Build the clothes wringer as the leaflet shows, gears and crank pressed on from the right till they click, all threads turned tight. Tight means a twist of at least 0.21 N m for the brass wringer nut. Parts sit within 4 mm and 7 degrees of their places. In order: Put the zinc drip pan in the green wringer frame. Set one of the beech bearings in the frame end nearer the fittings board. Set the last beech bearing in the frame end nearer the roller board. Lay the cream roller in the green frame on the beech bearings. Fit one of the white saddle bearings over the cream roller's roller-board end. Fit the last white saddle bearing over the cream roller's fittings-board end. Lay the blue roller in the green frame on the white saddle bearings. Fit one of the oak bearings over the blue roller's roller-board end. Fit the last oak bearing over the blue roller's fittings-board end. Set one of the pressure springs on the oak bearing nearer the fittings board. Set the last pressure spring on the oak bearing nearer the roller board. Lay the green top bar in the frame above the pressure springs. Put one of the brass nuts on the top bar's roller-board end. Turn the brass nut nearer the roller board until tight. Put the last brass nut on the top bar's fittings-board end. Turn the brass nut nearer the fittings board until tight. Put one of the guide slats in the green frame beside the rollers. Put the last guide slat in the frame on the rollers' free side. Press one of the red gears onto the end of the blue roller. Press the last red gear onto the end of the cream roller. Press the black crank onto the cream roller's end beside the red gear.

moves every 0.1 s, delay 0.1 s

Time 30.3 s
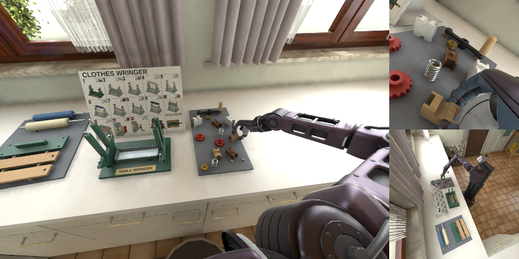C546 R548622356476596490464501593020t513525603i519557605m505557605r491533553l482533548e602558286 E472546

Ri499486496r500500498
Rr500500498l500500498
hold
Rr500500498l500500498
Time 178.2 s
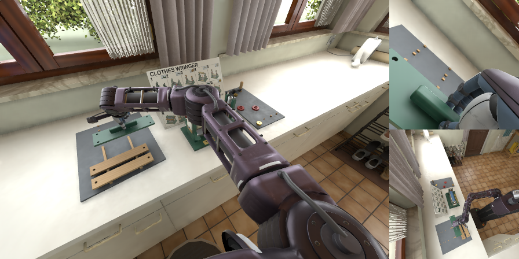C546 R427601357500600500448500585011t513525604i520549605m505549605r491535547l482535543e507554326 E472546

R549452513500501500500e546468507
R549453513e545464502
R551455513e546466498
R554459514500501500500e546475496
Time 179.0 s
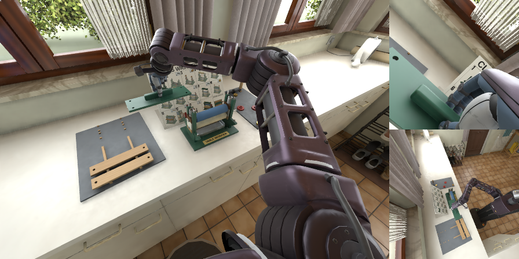C546 R472571370500600500449500586011t513525604i519549605m505549605r491535547l482536543e550536326 E472546

R566503517500502500500e548511487
R564506517e544512485
R564507516500501499500e540512484
R561507516500502499500e536512483
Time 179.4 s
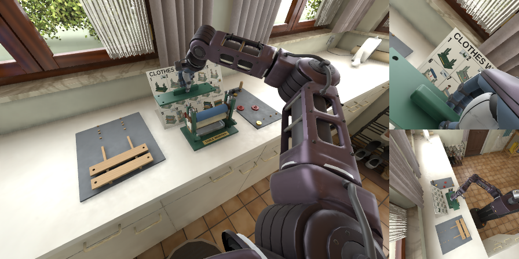C546 R497573377499600499451500587011t513525604i520549605m505549605r491535547l482536543e567541320 E472546

R553506513e528509485
R541507510500501500500e521508488
R526511506
R513517502
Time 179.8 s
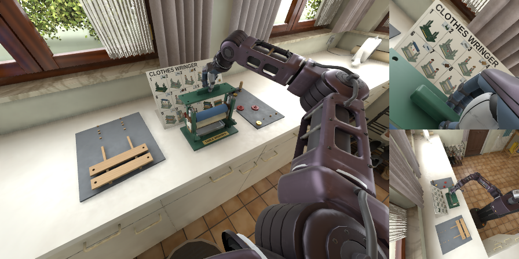C546 R515576382499600499452500588011t513525604i519549605m505549605r491535547l482536543e575544316 E472546

R504517499
hold
Rt500516494m500492496r500501500
R499497498
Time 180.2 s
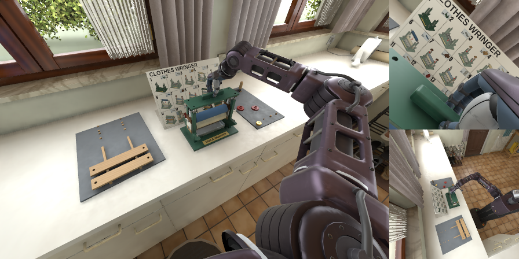C546 R519582383499600499452500588011t512525604i519549605m505549605r491535547l482536543e577547315 E472546

hold
hold
R499498498
hold
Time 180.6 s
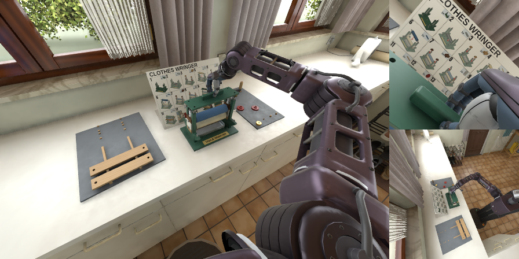C546 R519582383499600499452500588011t512526604i519549605m506549605r491536547l482536543e577547315 E472546

R498498497
hold
hold
hold
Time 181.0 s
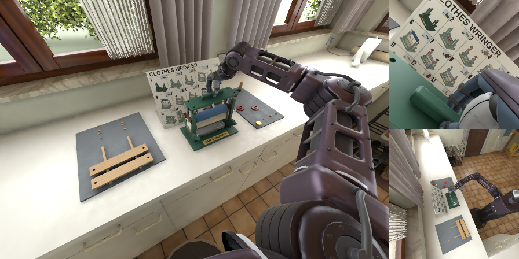C546 R518582383499600499452500588011t512525604i519549605m506549605r491536547l482536543e577547315 E472546

R500497498501501500500
R500497497502503501500
R501498496504504502500
R501500496503503502500
R501502496
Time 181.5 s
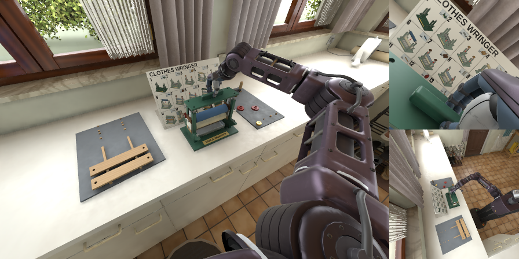C546 R519582382498600503456497590011t512526604i519549605m506549605r491536547l482536543e579547314 E472546

R499503497
R499504498
R499504499t502516494i499493497m499491495
R499504498
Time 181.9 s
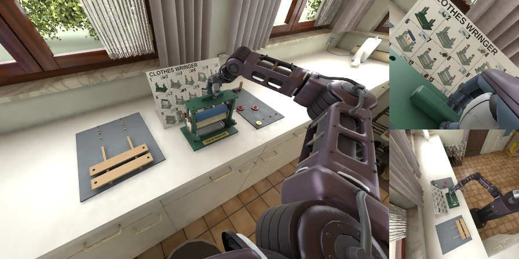C546 R519585382497600503456496590011t512526604i519549605m506549605r491536547l482536543e579548314 E472546

R499503498
R499503498
R500503498
R500503498
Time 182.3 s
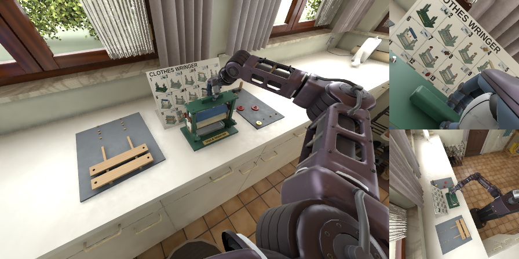C546 R519587382497600503456496590011t512525604i520549605m505549605r491536547l482536543e579549314 E472546

R500501498
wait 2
R499499498t501508498i499496499m500495498
Rt500499500i500499500m500499500
Rt500498500i500502500m500502500
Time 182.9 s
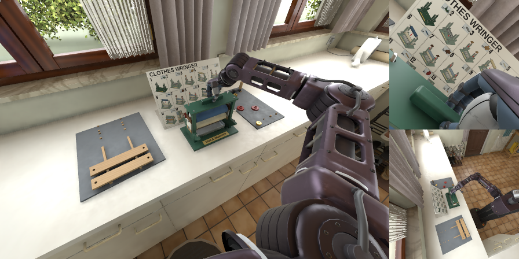C546 R519588382497600503456496590013t512524604i520550605m505550605r491536547l482536543e579549314 E472546

Rt500496500i500504500m500504500
Rt500493500i500510500m500511500r500500501l500500501
R500500499i500509500r500499504l500498504
R500500499t501497501m500506500r500499503l500499503
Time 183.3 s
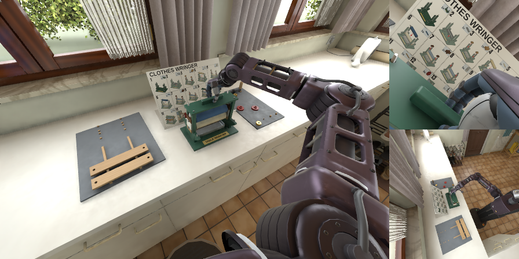C546 R519588382497600503456496590028t512518604i520558605m505559605r492535549l482535544e579549314 E472546

Rr500499505l501498504
R499494499r500500503l500500502
R499483499r500500503
R499476498l500500501
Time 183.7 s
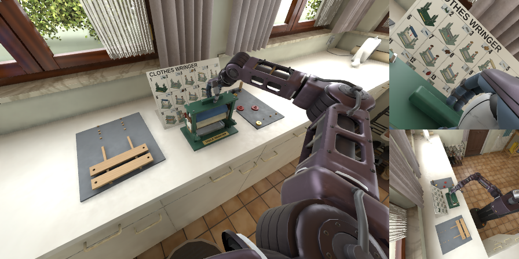C546 R519586382497600503456496590030t513518605i520560605m505560605r492535553l482534548e579548314 E472546

R499475498
R499482498r500500501
R499490499l500500501
hold
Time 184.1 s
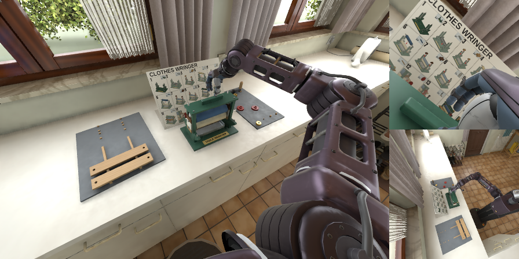C546 R519578382497600503456496590030t513518605i520560605m505560605r492535554l482533549e579547314 E472546

Rr500499501
hold
Ri500501500
Rt500497500i500505501m500497498
Rt500489501i498514502m499486489
Rt500479500i496522500m499478474
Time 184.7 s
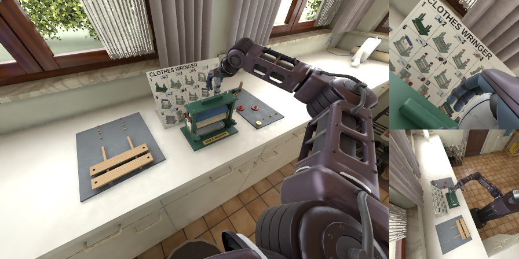C546 R519578382497600503456496590034t513514605i519566607m505555602r492534555l481534549e579547314 E472546

Rt500476498i494522497m500481467
Rt500482498i495515497m501490473
hold
Rm501499494
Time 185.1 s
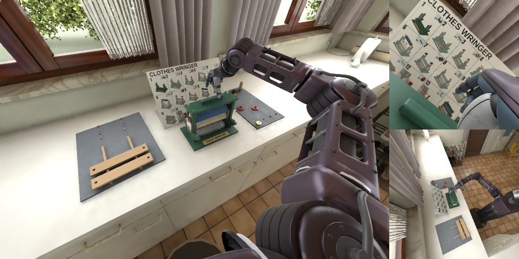C546 R519578382497600503456496590060t513490603i513589604m505536567r492534555l481534549e579547314 E472546

Rm500500496
R502499499500501500500t500509501i500495501m500501497l501499501
R513499501500508500500t500516501i500488501
R527499503500516500500t500515501i500486501
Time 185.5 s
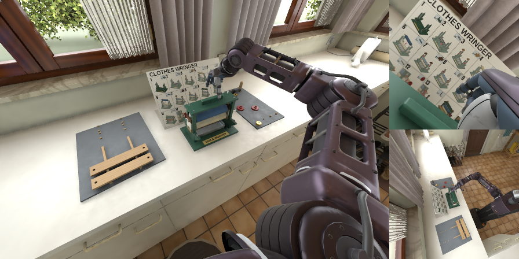C546 R520578382497600503457496590054t513495604i513586605m505536563r492534555l482533550e579547314 E472546

R542500505500524500500t500512500i500487500
R553499506499530500500t500502500i500496500
R559499507499533500500t500508500i500493500m500500499r500500499l500500499
R559499507499534500500t500505500r500501500l500501500
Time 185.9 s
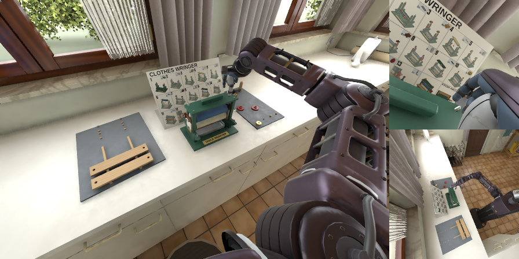C546 R540578385498600503495497600034t513508605i513572605m505537563r492534555l482533550e584548309 E472546

R560500507499535500500t500503500i500494500r500500501l500501500
R560500508499535499500t500501500r500500501l500500501
R560500508499535499500t500508499i500491499m500500499r500500499l500500499e501492497
R559501508499534499500t500502500i500497500m500500501r500500499l500499500e498484500
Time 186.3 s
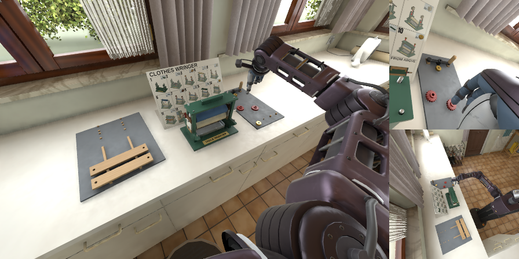C546 R563579388499600502540499591025t513513604i513564605m505537562r492534556l482533550e587548307 E472546

R559506508499534499500i500501500m500500501e496485501
R557516507499532499500t500497500
R544534506499526499500
R530552504499518499500
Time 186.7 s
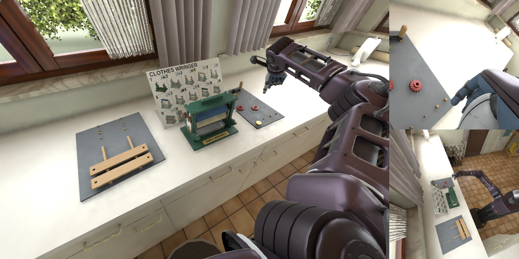C546 R585585391500600500575500567025t512514604i513565605m505537563r492534555l482532550e585545309 E472546

R513563502
R505567500500503500500
R500565499
R499561499501500500500e490517510
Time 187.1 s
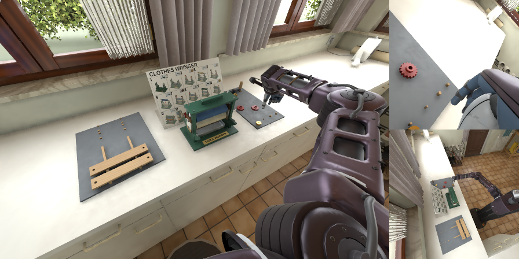C546 R589607392500600499579500561025t513513604i513565605m505537563r492534555l482532550e583550310 E472546

R498549499e489513509
R499535498
R499518498
hold
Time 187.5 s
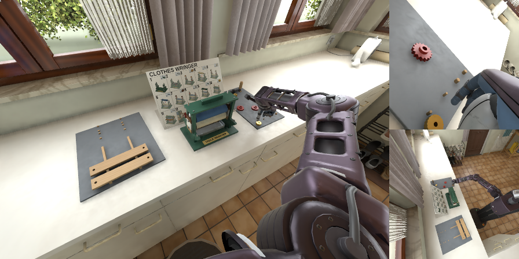C546 R589625391500600500579500561025t513513604i513565605m505537563r492534555l482532550e580555313 E472546

hold
hold
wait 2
R499498500
hold
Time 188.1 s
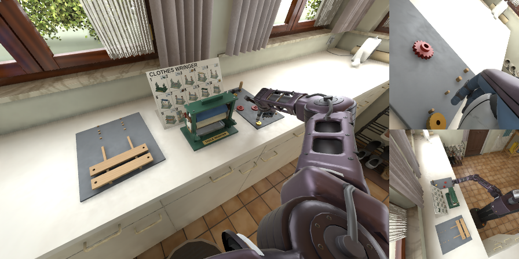C546 R589626392500600500579500561025t513513604i513565605m505537563r492534555l482532550e579556314 E472546

hold
hold
R500509498
R500518497
R500521497499500500500
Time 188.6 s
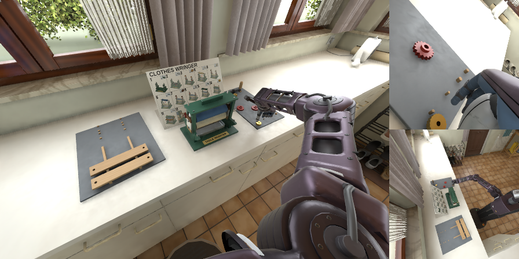C546 R589628392500600500579500561025t513513604i513565605m505537563r492534555l482532550e578558315 E472546

R499518498t500506500i500495500
R499510498t500512500i500489500
R499504498t500512500i500489500
Rt500502500i500498500
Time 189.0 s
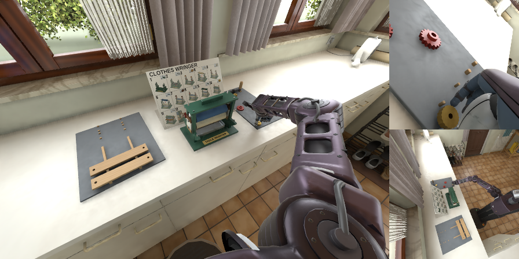C546 R589634391500600499579501561015t513520604i513558605m505537563r492534555l482532550e577560315 E472546

Rt501506498i501494498m500500498r500500499l500501499
Rt502513496i502487496m500500497r500500497l501500498
Rt502516495i502485495l501500498
Rt502516495i502484495m500500497l501500498
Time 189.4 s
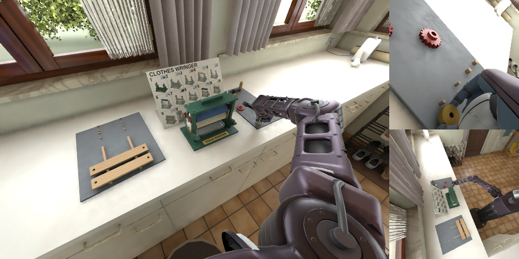C546 R589634391500600499579501561012t513522604i513557605m505537560r492534553l482533549e576560316 E472546

Rr500500498l501500498
Rm500500497r500500498
Rr500500498l500500498
hold
R499490499m500500498r500500498l500500498
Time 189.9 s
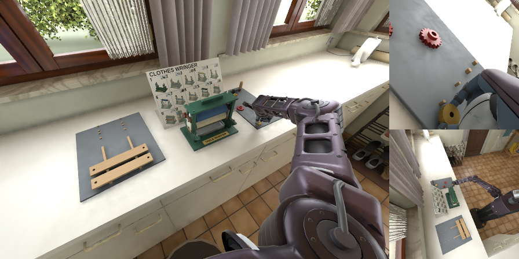C546 R589634391500600499579500561011t513523604i513556605m505537557r492534550l483533546e576560316 E472546

R499475499
R499457499
R499442498m500500498r500501499l500501499
R499433498e513478489
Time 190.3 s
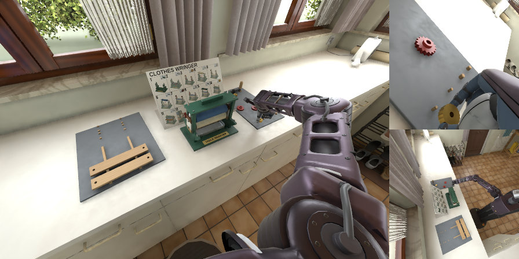C546 R589623391500600499579500561011t513523604i513556605m505537555r492534549l482533544e581555312 E472546

R499429498e510478490
R498429499e505479494
R496429498500498500500m500501499r499501499l500501499
R487434497500492499500
